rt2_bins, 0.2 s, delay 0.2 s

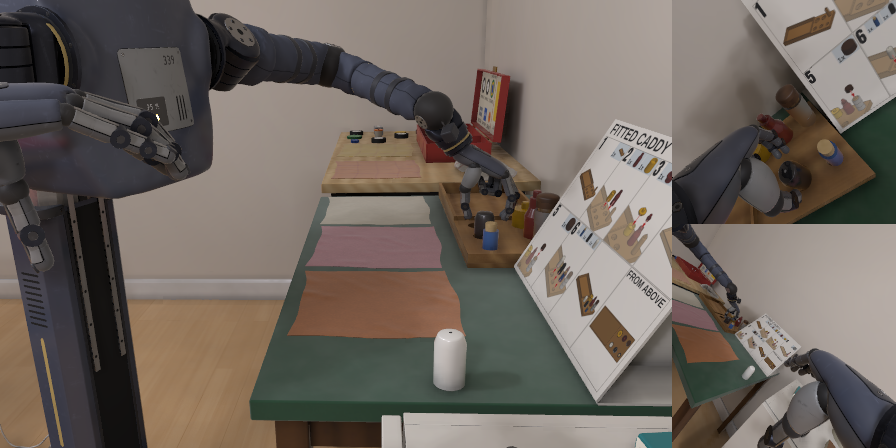R 359 -341 1032, 29 41 -87, 50 71 50, 96, tips 15 -12 123, 21 106 124, 4 106 125, -13 107 122, -28 104 102. L 492 458 826, 0 0 -100, -93 -38 0, 53, tips 15 -13 124, 24 -81 125, 6 -81 125, -10 -41 65, -21 -39 59. Base. Camera 715 -664 1150, -42 86 -29, 90 43 -3

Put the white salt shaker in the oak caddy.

0 128 128 128 128 128 128 0 128 128 128 128 128 128 128 128 128 128 128 128 128 128 128 128 128 139 128 128 128 114 128 128 128 128 128 128 128 128 128 128 128 128 128 128 128 128 128 128
